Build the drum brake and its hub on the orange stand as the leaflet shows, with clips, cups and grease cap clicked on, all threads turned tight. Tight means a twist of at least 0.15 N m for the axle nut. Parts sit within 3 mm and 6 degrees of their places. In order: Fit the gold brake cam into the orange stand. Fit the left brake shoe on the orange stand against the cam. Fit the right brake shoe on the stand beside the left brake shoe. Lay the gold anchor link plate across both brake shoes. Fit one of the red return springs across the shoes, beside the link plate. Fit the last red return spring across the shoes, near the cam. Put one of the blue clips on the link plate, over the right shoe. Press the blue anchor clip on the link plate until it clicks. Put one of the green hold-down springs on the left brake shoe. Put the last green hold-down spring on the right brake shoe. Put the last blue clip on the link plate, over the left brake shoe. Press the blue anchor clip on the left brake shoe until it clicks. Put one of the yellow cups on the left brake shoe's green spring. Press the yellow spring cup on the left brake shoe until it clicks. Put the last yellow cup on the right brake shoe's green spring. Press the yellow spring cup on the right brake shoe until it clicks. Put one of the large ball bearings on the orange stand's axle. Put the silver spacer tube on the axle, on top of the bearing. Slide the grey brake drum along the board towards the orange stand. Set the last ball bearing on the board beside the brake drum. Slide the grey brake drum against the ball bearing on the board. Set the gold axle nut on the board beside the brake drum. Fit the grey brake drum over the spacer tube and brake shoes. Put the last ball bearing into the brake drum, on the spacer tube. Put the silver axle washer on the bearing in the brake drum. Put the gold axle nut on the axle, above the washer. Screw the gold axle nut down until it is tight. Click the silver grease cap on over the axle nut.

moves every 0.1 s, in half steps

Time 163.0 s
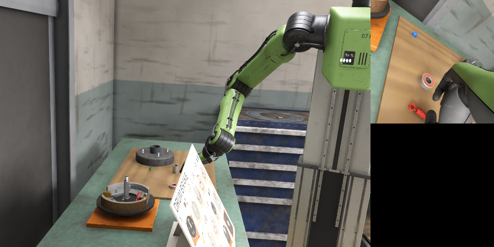C513 R515627562504599516414496550010t517529607i517565608m506544574r490540566e555537599

R500538500499506496500
R499548498498506494500
R500542500498504494500
R500526500
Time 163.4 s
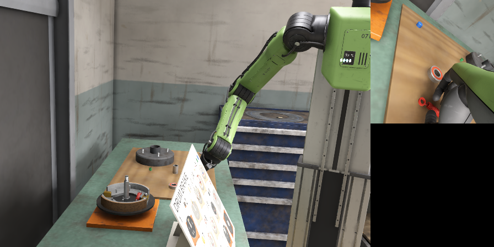C513 R515636562509599515415499553010t517529607i517565608m506544574r490540566e559543595

R500510500500502500500
hold
R500500500500500500500
Rt500505500i500496501
